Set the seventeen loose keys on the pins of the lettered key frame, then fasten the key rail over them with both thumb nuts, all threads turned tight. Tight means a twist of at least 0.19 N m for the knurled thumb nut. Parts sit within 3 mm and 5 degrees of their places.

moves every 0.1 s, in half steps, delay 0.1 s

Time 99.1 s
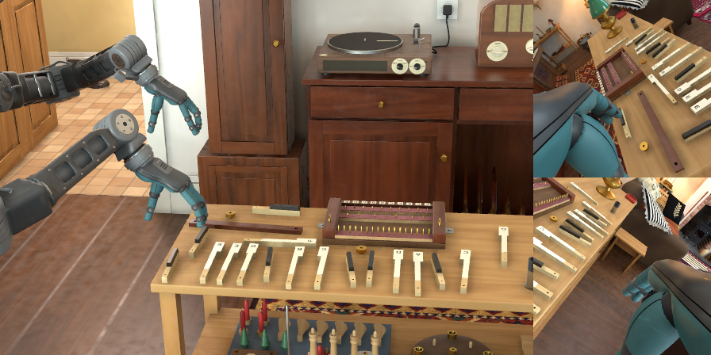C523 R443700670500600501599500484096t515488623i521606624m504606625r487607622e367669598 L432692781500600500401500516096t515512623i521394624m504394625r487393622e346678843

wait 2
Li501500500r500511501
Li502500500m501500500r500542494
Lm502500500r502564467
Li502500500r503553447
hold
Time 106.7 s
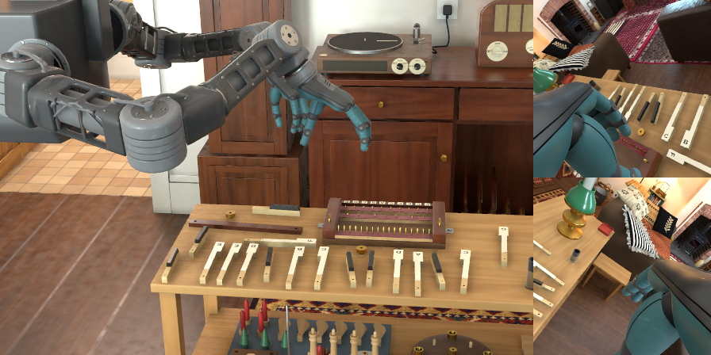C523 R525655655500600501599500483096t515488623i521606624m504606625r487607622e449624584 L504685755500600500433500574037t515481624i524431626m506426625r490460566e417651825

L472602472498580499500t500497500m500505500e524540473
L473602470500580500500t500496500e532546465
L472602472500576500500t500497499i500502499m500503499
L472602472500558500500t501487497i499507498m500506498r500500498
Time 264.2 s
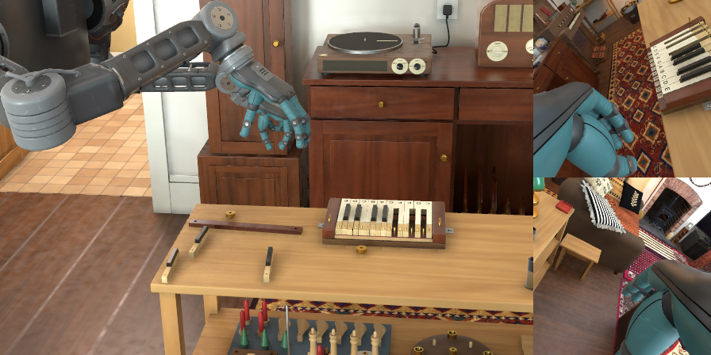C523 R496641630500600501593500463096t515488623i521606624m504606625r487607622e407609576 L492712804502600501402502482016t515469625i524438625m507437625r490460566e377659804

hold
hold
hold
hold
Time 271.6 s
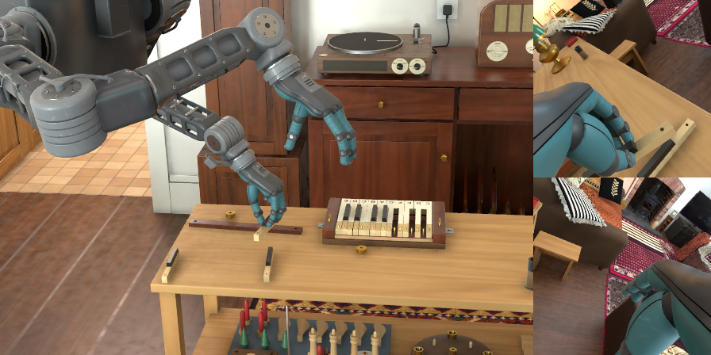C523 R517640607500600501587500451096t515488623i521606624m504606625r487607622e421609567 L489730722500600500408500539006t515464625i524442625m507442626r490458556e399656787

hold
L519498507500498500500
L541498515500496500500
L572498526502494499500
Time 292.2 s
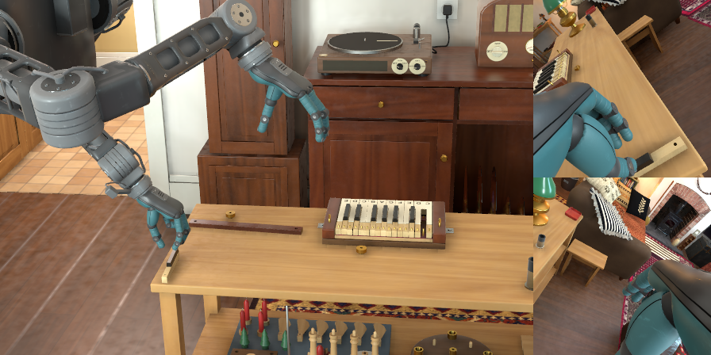C523 R505641633500600501594500466096t515488623i521606624m504606625r487607622e418609577 L431741715500600500401500511019t515470624i524436625m506436626r490460566e354656784

hold
hold
hold
L500500500
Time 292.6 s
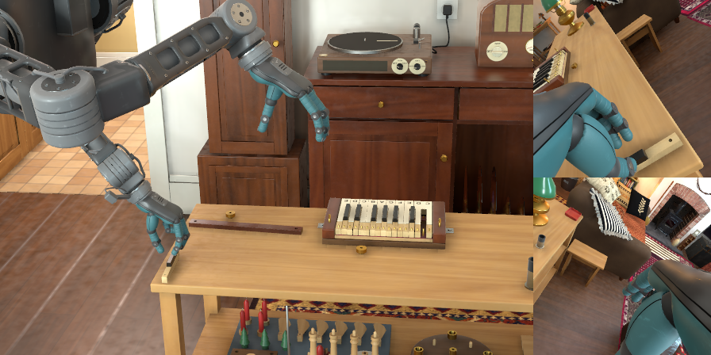C523 R505641633500600501594500466096t515488623i521606624m504606625r487607622e418609577 L431743715500600500401500511019t515470624i524436625m506436626r490460566e356657785

hold
L500508500
L500524500502500501500
L502534501
L502534501
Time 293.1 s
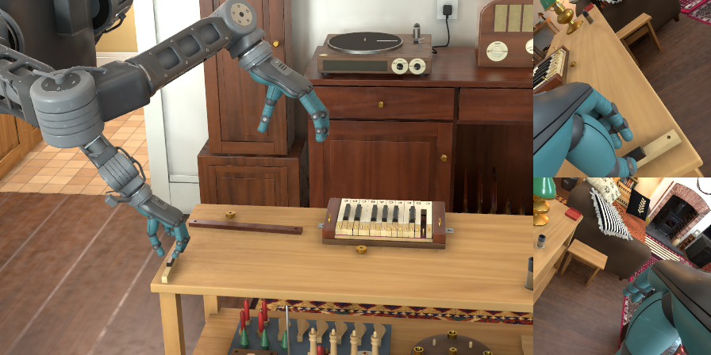C523 R505641633500600501594500466096t515488623i521606624m504606625r487607622e418609577 L431746715500600500401500511019t515470624i524436625m506436626r490460566e356658784

L499526502t500495500i500504500m500505500
L500514500
L500506500i500504500m500506500
Lt500496500i500505500m500506499
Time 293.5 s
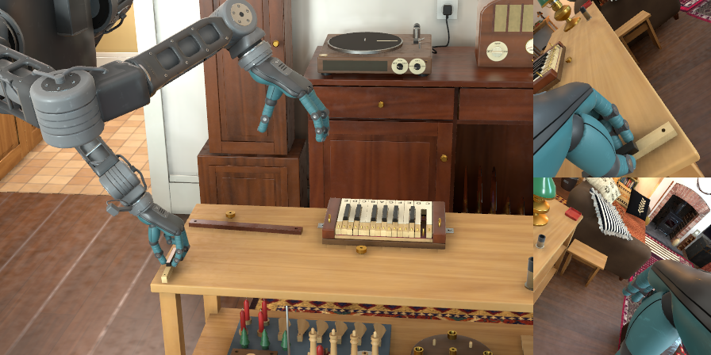C523 R505641633500600501594500466096t515488623i521606624m504606625r487607622e418609577 L431750715500600500401500511011t515466624i524439625m506440626r490460566e357660782

Lt500496500m500501499
Lt500501500i500505500
Lt500497499i499501500m500502499
Lt501493498i499503499m500505499r500500498
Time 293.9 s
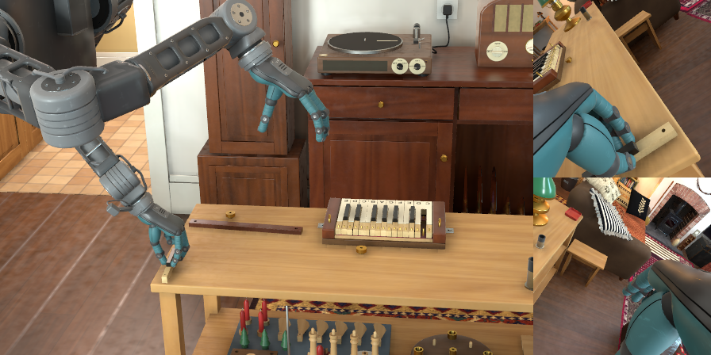C523 R505641633500600501594500466096t515488623i521606624m504606625r487607622e418609577 L431750715500600500401500511009t515466625i524443626m506442625r490460566e357660782

Lt501487496i499504498m500507498r500500497
hold
Lt501487496i499505498m499507497r500500497
L502500501r500500497
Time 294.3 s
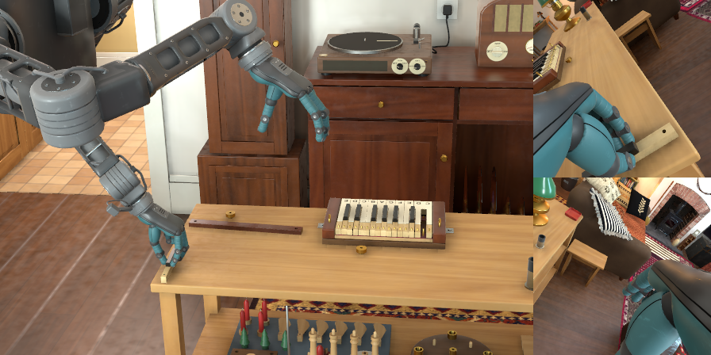C523 R505641633500600501594500466096t515488623i521606624m504606625r487607622e418609577 L431751715500600500401500511007t515465624i524443625m507443625r490460563e357660782

hold
Lr500500497
hold
hold
L500478500r500499497
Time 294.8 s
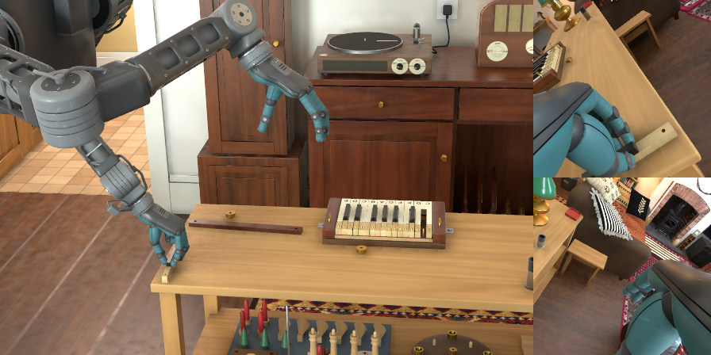C523 R505641633500600501594500466096t515488623i521606624m504606625r487607622e418609577 L431751715500600500401500511006t515465624i524443625m506443625r490459559e357660782

L500454500
L500426500e489478524
L500412500r500499499e489474526
L500420500
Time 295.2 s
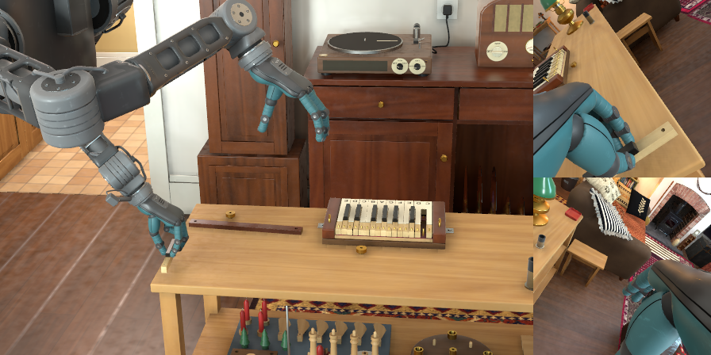C523 R505641633500600501594500466096t515488623i521606624m504606625r487607622e418609577 L431742715500600500401500511006t515465624i524443625m506443625r490459557e356657785

L500446500
L500472500
hold
hold
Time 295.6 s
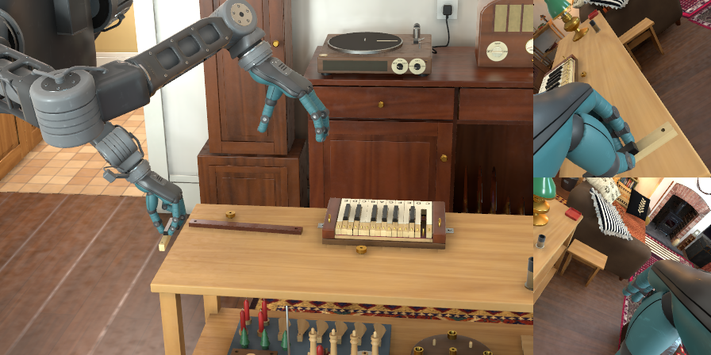C523 R505641633500600501594500466096t515488623i521606624m504606625r487607622e418609577 L431730715500600500401500512006t515465624i524443625m506443625r490458556e354654787

hold
B504501500
B515503500
B531505500
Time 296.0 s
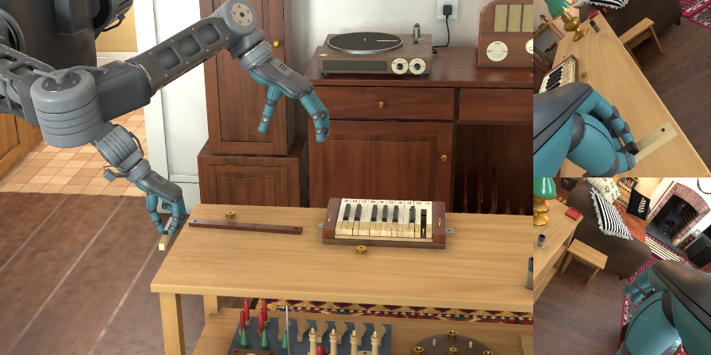C523 R506641633500600501594500466096t515488623i521606624m504606625r487607622e418609577 L432730715499600500401499511006t515465624i524443625m506443625r490458556e354654787

B545508500
B554510499
B557511499
B554510499
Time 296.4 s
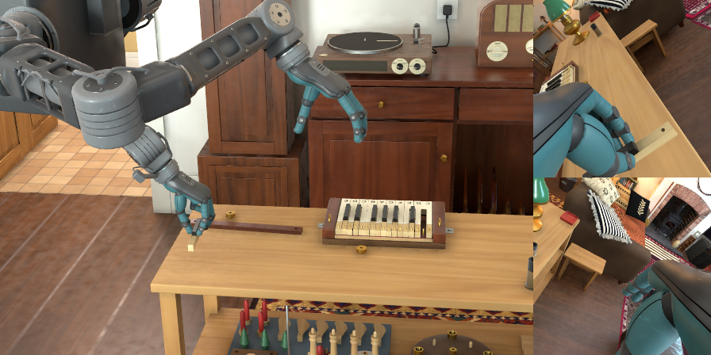C523 R525641630500600501594500466096t515488623i521606624m504606625r487607622e434609574 L451729712500600500401500512006t515465624i524443625m506443625r490458556e371654785

B545508500
B531506500
B515503500
hold
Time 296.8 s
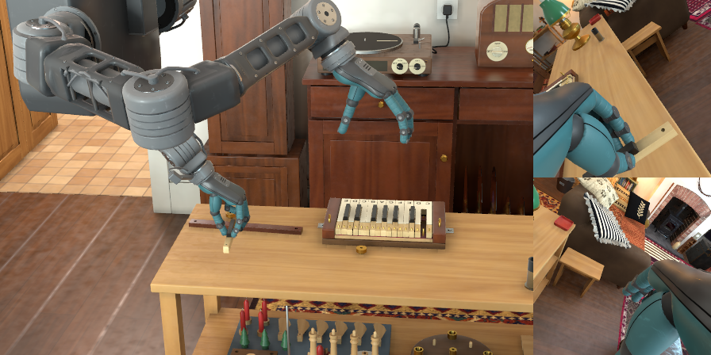C523 R543640627500600501594500466096t515488623i521606624m504606625r487607622e455609570 L470729709500600500401500512006t515465624i524443625m506443625r490458556e392654781

hold
hold
hold
hold
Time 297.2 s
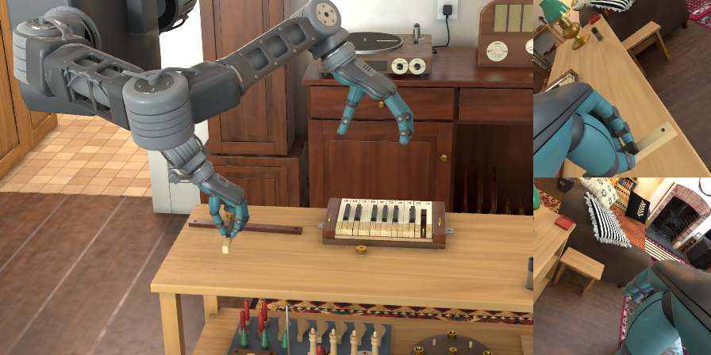C523 R542641627500600501594500466096t515488623i521606624m504606625r487607622e454609570 L468729709500600500401500512006t515465624i524443625m506443625r490458556e391654781

hold
hold
L517498507
L538496512
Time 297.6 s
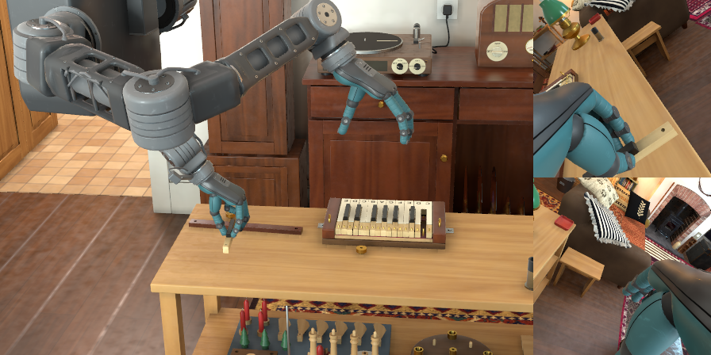C523 R542641627500600501594500466096t515488623i521606624m504606625r487607622e454609570 L468730709500600500401499512006t515465624i524443625m506443625r490458556e391654781

L567498522
L585500529502502499500
L598502535
L602502536502502499500t500488497m500507497r500499500e577534521
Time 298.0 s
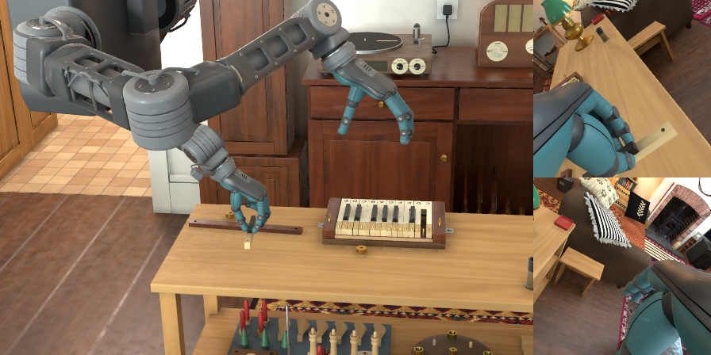C523 R542641626500600501594500466096t515488623i521606624m504606625r487607622e454609570 L483729714500600501401500512006t515465624i524443625m506443625r490458556e398658783

L603502534e581530522
L603502534502502499500
L604502536
L604502536
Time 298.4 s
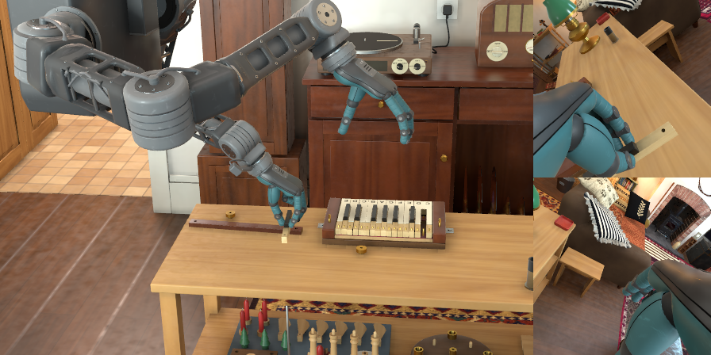C523 R542640627500600501594500466096t515488623i521606624m504606625r487607622e454609570 L505730721501600502401500513006t515465625i524443625m506443625r490457556e415665787

L604500536502502499500
L602500536
L602502536
L603502534501502498500
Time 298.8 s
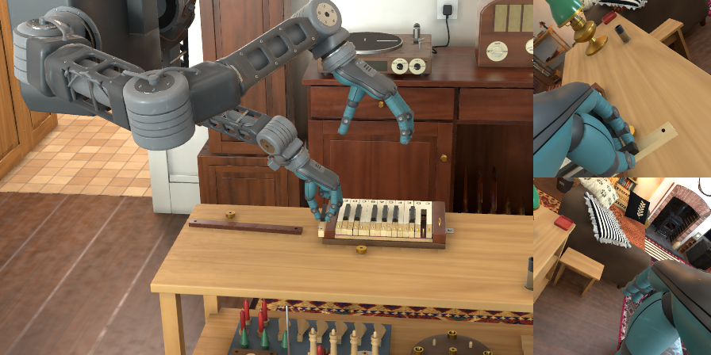C523 R542640627500600501594500466096t515488623i521606624m504606625r487607622e454609570 L526730728501600503401501514006t515465625i524443625m506443625r490457556e431668789

L605500534
L604500536502502499500e581494501
L604502536e579492499
L604502536
